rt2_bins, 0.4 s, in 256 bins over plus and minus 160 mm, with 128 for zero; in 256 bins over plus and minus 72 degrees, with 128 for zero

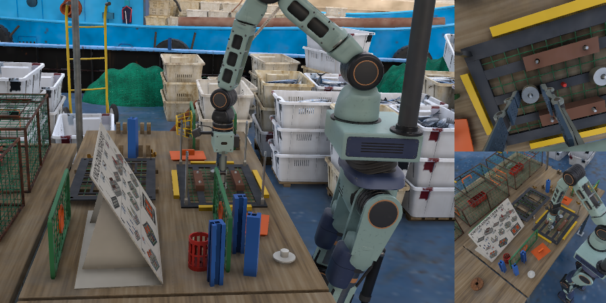R 425 -32 29, 0 0 -100, 11 -99 0, 49. Base. Camera 448 1651 681, -2 -95 -31, -100 1 4

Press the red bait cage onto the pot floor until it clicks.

0 128 131 148 128 128 128 165 128 128 128
